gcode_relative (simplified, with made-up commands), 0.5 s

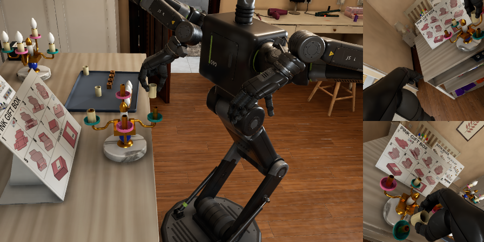R 333 -35 1118, 4 -2 -100, 84 -54 5, 21, tips 15 28 124, 23 64 125, 6 65 125, -10 42 56, -22 42 51. L 235 343 1183, 1 0 -100, -94 33 -1, 96, tips 15 12 123, 21 -106 124, 4 -106 125, -13 -107 122, -28 -104 102. Base. Camera 857 911 1652, -48 -70 -52, -84 54 5

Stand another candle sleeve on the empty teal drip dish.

T1 G91 G1 X-6.5 Y5.3 Z-12.0 A-0.1 B0.2 C-0.5 S6.2
T2 G91 G1 X0.3 Y-0.6 Z0.1
